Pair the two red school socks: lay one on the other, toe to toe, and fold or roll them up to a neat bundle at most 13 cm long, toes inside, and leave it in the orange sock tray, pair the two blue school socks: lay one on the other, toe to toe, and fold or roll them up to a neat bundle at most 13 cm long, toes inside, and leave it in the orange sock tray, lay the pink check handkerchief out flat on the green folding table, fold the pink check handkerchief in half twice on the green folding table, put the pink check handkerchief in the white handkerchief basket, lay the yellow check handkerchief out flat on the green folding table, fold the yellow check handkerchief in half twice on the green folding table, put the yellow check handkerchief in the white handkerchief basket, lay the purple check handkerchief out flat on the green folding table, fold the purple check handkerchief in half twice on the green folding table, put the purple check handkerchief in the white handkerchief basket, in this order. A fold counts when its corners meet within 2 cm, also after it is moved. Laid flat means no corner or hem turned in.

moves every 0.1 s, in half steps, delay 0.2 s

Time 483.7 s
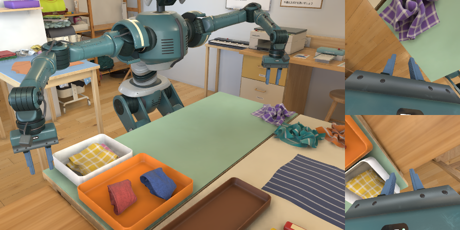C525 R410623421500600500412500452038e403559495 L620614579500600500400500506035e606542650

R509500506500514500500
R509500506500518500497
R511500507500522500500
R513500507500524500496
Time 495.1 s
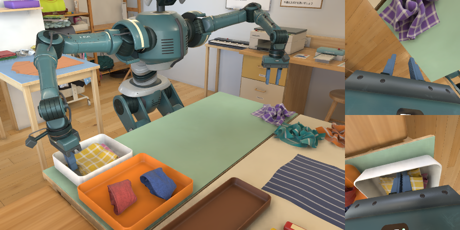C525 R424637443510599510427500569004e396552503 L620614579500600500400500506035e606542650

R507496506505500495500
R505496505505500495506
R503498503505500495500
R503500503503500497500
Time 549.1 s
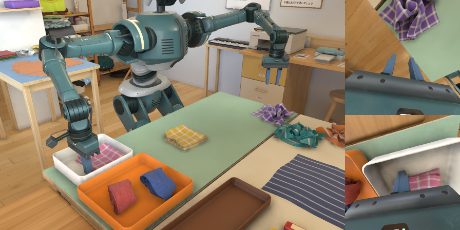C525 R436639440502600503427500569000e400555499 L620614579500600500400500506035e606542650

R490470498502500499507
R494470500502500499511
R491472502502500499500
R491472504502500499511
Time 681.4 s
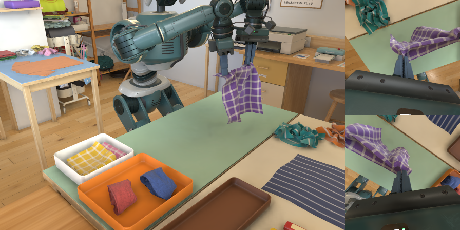C525 R546574489512599507503507400003e470547479 L575574520496599486404492473002e591525601

hold
hold
hold
hold
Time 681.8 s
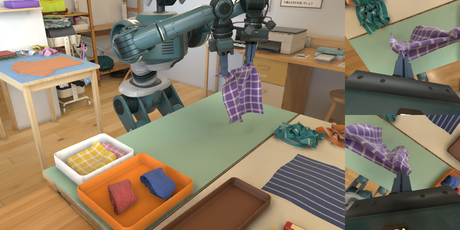C525 R546574489512599507503507400003e470547479 L575574520496599486404492473002e591525601

hold
hold
hold
hold
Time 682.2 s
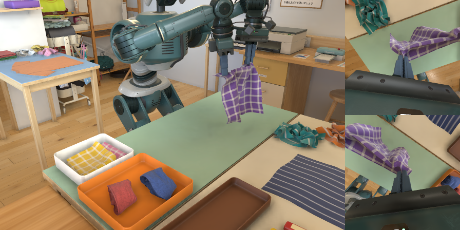C525 R546574489512599507503507400003e470547479 L575574520496599486404492473002e591525601

hold
hold
hold
hold
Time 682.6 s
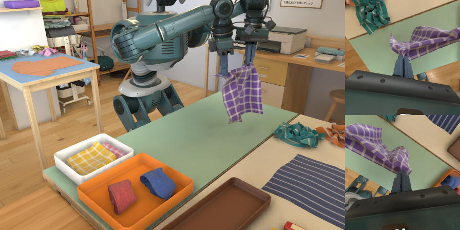C525 R546574489512599507503507400003e470547479 L575574520496599486404492473002e591525601

hold
hold
hold
hold
hold
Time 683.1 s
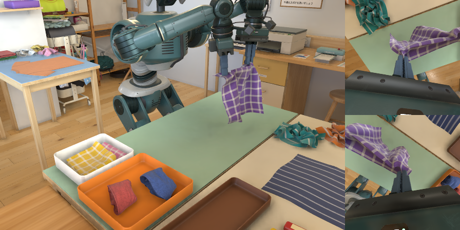C525 R546574489512599507503507400003e470547479 L575574520496599486404492473002e591525601

hold
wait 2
R502502499 L502500499
L503502497
R505502497 L505502495
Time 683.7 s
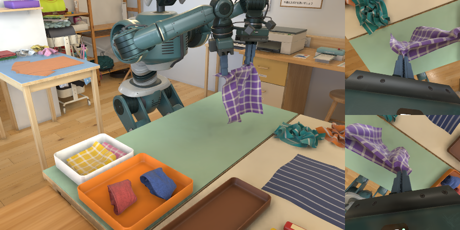C525 R546574489512599507503507400003e470547479 L575574520496599486404492473002e591525601

R505502495 L505502495
R506504493 L506504493
R506506493 L506506493
R508506494 L508506492
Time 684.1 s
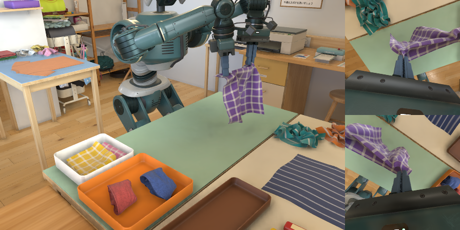C525 R547574489512599507503507400003e470547480 L576574519496599486404492473002e591526600

R508508492 L508506492
R509510490 L508510492
R511512488 L511512490
R513512489 L513514489
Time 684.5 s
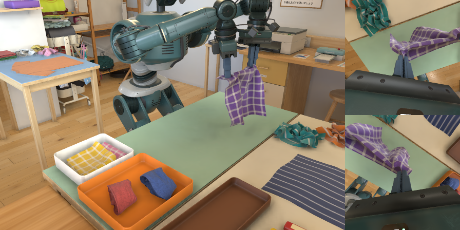C525 R549576487512599507503507400003e472547480 L578575518496599486404492473002e590527599

R511514488 L513514489
R511516488 L511514488e496504491
R511516488 L512516486e495504488
R514518487498500500500 L514518485
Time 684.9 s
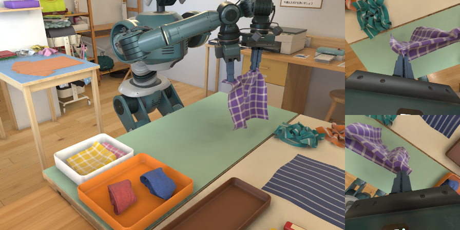C525 R551578485512599507503507400003e473548480 L580578515496599486404492473002e590529597

R517522484 L516524485
R517526484 L516524485
R516528487 L514526485
R511526490 L509526490
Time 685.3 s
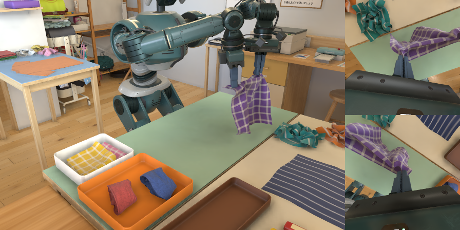C525 R554582482512599507503506400003e476550480 L583582513496599487404492473002e590532594

R505526495 L505526495
R497524503 L500526502
R492524508 L494524509
R487524511 L486524513
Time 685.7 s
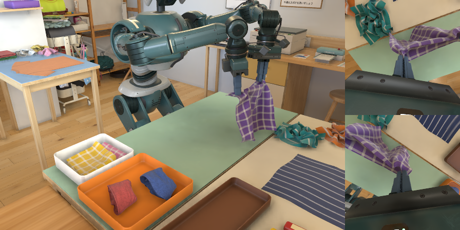C525 R557588479512599507503506400003e477552481 L586588510496599487404492473002e590535592

R484524515 L483524516
R483524516 L483524516
R483524516 L483524516e507498512
R482524516 L482524516e506496510
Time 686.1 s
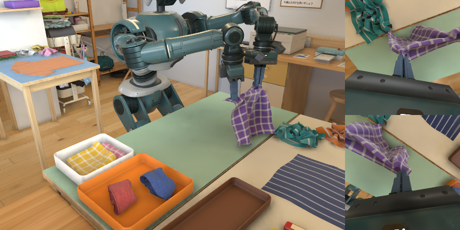C525 R554594482512599507503506400003e474555479 L583593512496599486404492473002e592537594

R479524517 L481522518
R479524519502500500500 L481524520
R479524519 L478524521
R478524521 L478524521
